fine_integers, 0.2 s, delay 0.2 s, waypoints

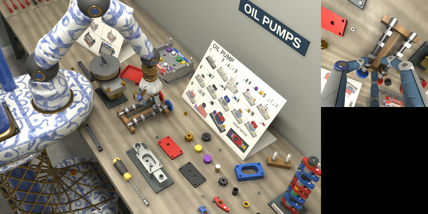R 411 -152 101, -1 0 -100, 0 100 0, 35, tips 0 -26 146, 22 13 147, -22 13 147. Base. Camera -128 -1040 1236, 37 56 -74, 84 -55 1
41095,-15195,10065,2,-31362,-28,3515,0,-2564,14646,2219,1273,14672,-2212,1268,14655,0,0,0

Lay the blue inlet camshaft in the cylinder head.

41101,-15195,9743,2,-31361,-28,3597,0,-2571,14645,2206,1260,14672,-2276,1324,14653,-1,-97,-4
